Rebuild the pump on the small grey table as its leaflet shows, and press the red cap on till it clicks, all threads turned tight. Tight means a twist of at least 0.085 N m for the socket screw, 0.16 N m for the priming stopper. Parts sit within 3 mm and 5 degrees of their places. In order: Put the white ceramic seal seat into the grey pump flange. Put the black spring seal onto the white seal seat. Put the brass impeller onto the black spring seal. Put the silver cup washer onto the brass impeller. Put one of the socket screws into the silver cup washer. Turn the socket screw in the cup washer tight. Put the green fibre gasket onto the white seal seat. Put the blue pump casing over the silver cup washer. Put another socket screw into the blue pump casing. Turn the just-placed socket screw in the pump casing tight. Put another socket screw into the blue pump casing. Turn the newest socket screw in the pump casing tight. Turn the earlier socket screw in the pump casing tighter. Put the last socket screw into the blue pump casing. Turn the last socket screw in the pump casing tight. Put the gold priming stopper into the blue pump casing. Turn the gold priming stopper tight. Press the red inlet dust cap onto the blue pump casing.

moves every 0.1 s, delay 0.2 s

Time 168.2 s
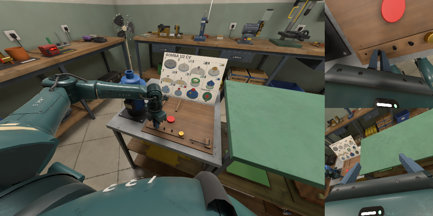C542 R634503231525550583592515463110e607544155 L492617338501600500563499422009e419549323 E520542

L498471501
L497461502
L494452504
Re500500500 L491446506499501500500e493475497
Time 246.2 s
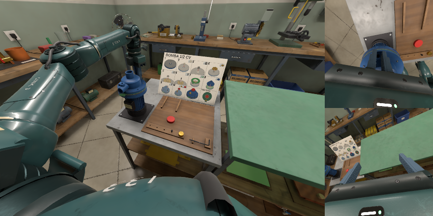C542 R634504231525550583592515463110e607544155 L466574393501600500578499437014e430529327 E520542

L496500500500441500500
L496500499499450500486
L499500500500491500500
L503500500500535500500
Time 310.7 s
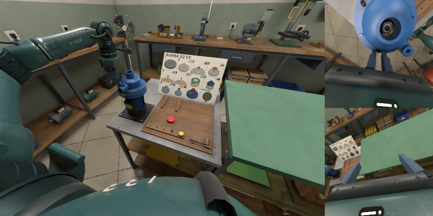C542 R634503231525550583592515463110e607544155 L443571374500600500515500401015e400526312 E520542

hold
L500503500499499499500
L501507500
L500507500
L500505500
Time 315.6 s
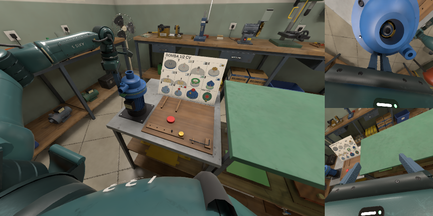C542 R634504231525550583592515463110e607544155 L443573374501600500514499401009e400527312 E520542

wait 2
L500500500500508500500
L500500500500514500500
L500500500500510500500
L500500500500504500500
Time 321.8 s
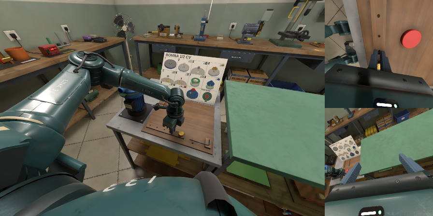C542 R634503231525550583592515463110e607544155 L513617331501600501559499581009e443533329 E520542

L491468507500499500500
L485461511499498500500
L479457515499496500500
L474455519500495500500e471477490
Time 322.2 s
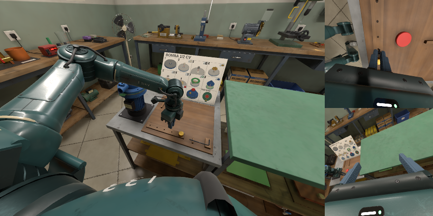C542 R635503231525550583592515463110e607544155 L510604334501600501558499582009e437527328 E520542

L471456522500494500500
L468458524499494501500
L466460525499494501500
L465462526500494500500
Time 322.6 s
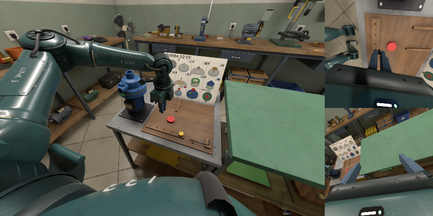C542 R635504231525550583592515463110e607544155 L497584343501600500550500586009e424519323 E520542

L464465527500494500500
L463468528500494500500
L466476526500495500500
L469484524
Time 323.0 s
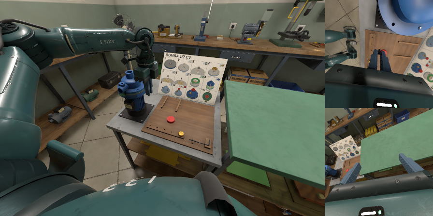C542 R634504231525550583592515463110e607544155 L481569355501600500542500591009e414516318 E520542

L477494517501498501500
L485500511
L493502506
hold
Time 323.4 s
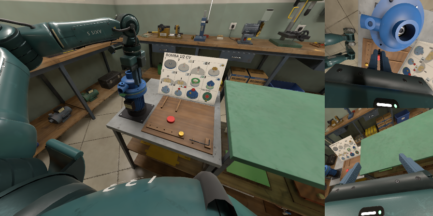C542 R634503231525550583592515463110e607544155 L471565363501600501539499592009e410517317 E520542

hold
hold
L501501500
L501502500
L501503500
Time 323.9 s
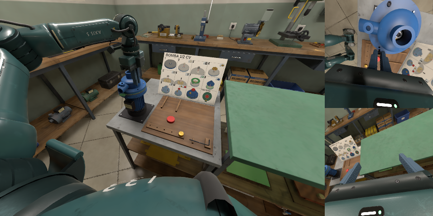C542 R634504231525550583592515463110e607544155 L470565364500600501539499592009e410517317 E520542

L500504500
L500505500
L500506500
L500506500
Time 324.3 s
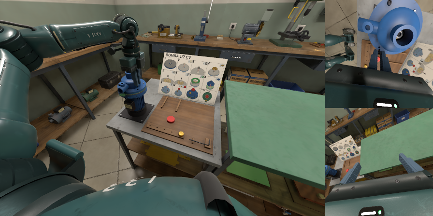C542 R634504231525550583592515463110e607544155 L470567364500600501539499592009e410518317 E520542

L500505500
L500505500
L500505500
L500505500
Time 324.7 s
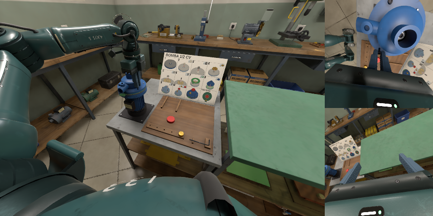C542 R634504231525550583592515463110e607544155 L470569364501600501539499592009e410518317 E520542

L500506500
L500506500e500499500
L500505500e500497499
L500504500
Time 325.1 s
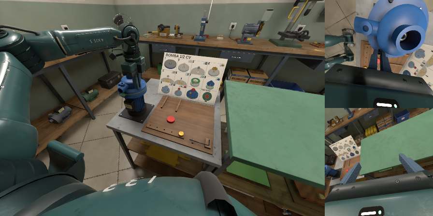C542 R635504231525550583592515463110e607544155 L470572364500600501539499592009e410519317 E520542

L500505500
L500504500
L500500500
hold
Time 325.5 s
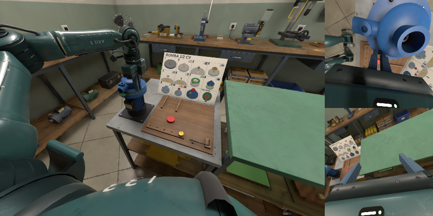C542 R635504231525550583592515463110e607544155 L470573364500600501539499592009e410519317 E520542

hold
hold
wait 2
L499500499499521500500
L499500499499541499500
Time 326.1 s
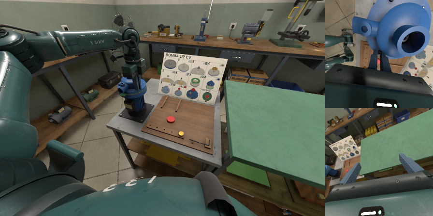C542 R634503231525550583592515463110e607544155 L470573364500600501539499592009e410519317 E520542

L499500499500547499500
L498500499500547500500
L498500499501548500500
L498500499501544500500e498500499
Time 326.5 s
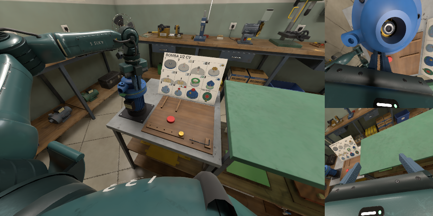C542 R634503231525550583592515463110e607544155 L470573363501600499588499548009e409521317 E520542

L499500500500527500500
L500500500500509500500
L500500500
hold
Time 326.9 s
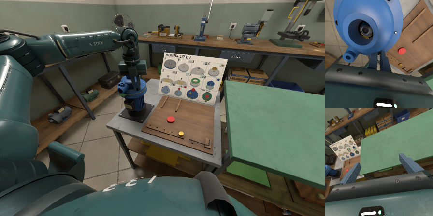C542 R635504231525550583592515463110e607544155 L469573363501600500600499507008e409521317 E520542

L500500500500497500510
L501500500500479500505
L502500500500460500500
L502500500499452500500
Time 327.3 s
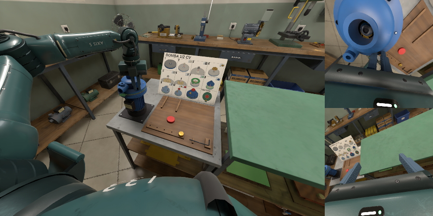C542 R634504231525550583592515463110e607544155 L470573363501600500598499520015e409521317 E520542

L502500500499451500500
L502500501499451501500e504493500
L502500502499450501500
L502499502500450500500
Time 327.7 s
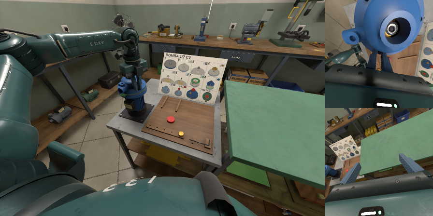C542 R634504231525550583592515463110e607544155 L470573363501600500566500575013e409521317 E520542

L501500502500458500486
L500500500500496500500
L500500498500537500500
L499500497500556500500e497502499
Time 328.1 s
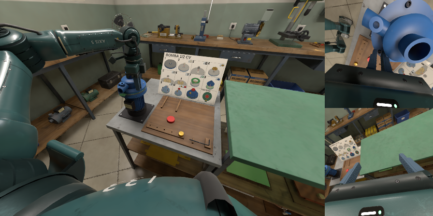C542 R635503231525550583592515463110e607544155 L471573364501600500516500599009e411519317 E520542

L498500497501559500500
L498500497501560499500
L497500498500559499500
L497500498500558500500
